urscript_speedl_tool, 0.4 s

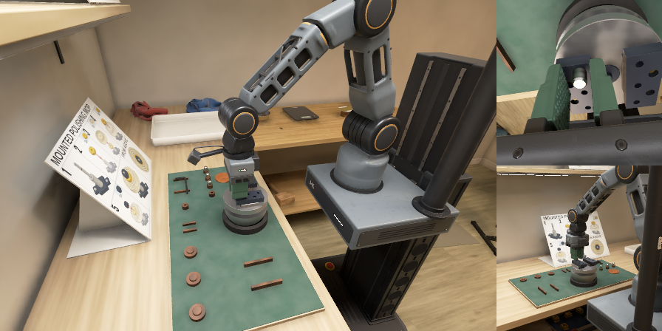R -16 389 518, 1 100 -1, -24 1 97, 22. Base. Camera 526, 1 52 85, 100 -2 0

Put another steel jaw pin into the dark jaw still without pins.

speedl(in_tool([0.026, 0.092, -0.038, 0.00, 0.00, 0.00]), a=5)
rq_move(192)
set_base([0.000, 0.000, 0.000])
